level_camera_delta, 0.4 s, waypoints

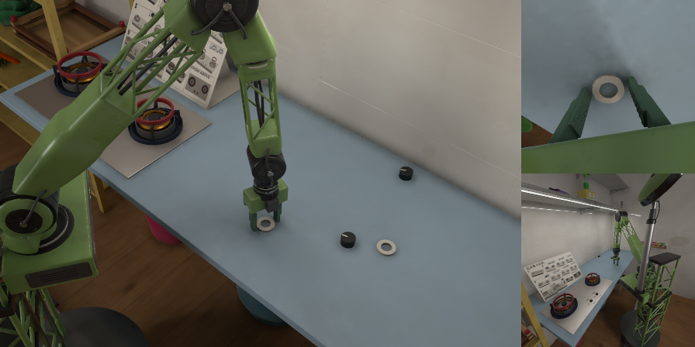R 17 1205 1040, 0 100 0, 89 0 46, 61. Base. Camera 2077, 0 70 72, 100 0 0

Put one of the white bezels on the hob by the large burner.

R501500499500500500478 B500500500
